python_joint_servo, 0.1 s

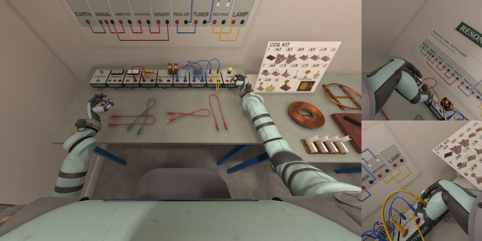R joints 26 28 -9 72 45 -6 74, 659 -289 112, 70 70 -11, 71 -70 0, 0, tips 14 30 89, 16 47 91, 6 38 53. L joints -15 24 4 131 15 -23 112, 433 291 200, 76 -65 0, -65 -76 -1, 11, tips 15 -23 90, 14 -57 91, 5 -37 62. Torso joints 285. Base. Head 0 55. Camera 104 0 577, 50 0 -86, 0 -100 0
right.servo_j([0.451, 0.489, -0.156, 1.262, 0.783, -0.109, 1.299])
right.gripper.move(0.000)
right.move_thumb(0.014, 0.030, 0.089)
right.move_index(0.016, 0.047, 0.091)
right.move_middle(0.006, 0.038, 0.053)
left.servo_j([-0.258, 0.418, 0.069, 2.278, 0.265, -0.406, 1.952])
left.gripper.move(0.011)
left.move_thumb(0.015, -0.023, 0.090)
left.move_index(0.014, -0.057, 0.091)
left.move_middle(0.005, -0.037, 0.062)
torso.move(0.285)
base.move(0.000, 0.000, 0.000)
head.move(0.001, 0.962)

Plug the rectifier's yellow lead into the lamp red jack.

right.servo_j([0.532, 0.539, -0.319, 1.091, 0.816, 0.070, 1.296])
right.move_thumb(0.018, 0.049, 0.079)
right.move_index(0.020, 0.028, 0.076)
right.move_middle(0.006, 0.037, 0.054)
left.servo_j([-0.257, 0.419, 0.069, 2.276, 0.265, -0.406, 1.952])
left.gripper.move(0.012)
left.move_thumb(0.014, -0.023, 0.090)
head.move(0.000, 0.960)
